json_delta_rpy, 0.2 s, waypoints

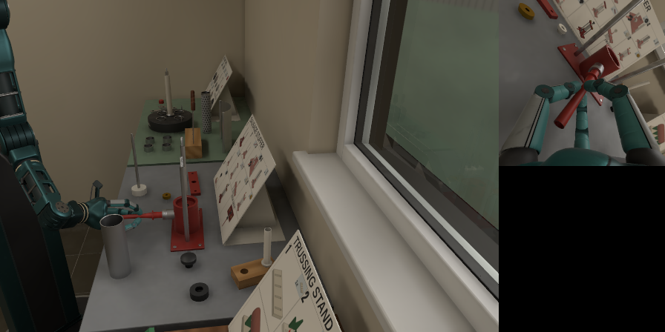R 325 189 64, 46 83 -31, 88 -38 30, 8, tips 0 -11 151, 11 6 151, -12 7 152. Base. Camera 1244 -422 766, -55 70 -45, 78 62 1

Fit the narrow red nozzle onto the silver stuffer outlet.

{"arm": {"position": {"x": 4.8, "y": 4.9, "z": -0.1}, "grip": 0.00, "thumb": {"thumb_x": -1.0, "thumb_y": 10.2, "thumb_z": -5.8}, "index": {"index_x": -19.1, "index_y": -5.5, "index_z": -10.5}, "middle": {"middle_x": 19.0, "middle_y": -10.0, "middle_z": -12.0}}}
